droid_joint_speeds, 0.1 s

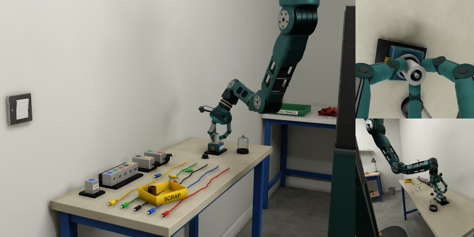R joints 49 23 79 34 -97 60, 454 -335 78, 28 -33 -90, -38 -90 21, 25, tips 0 -21 152, 17 10 151, -18 11 152. Torso joints 824. Base. Camera -99 1541 519, 36 -91 -18, -93 -37 0

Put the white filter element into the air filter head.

[0.00, -0.02, -0.04, 0.00, 0.05, -0.04, 0.93, 0.000, 0.000, 0.000, 0.000, 0.000, 0.000, 0.000, 0.000, 0.000, 0.000, 0.000, 0.000, 0.00]
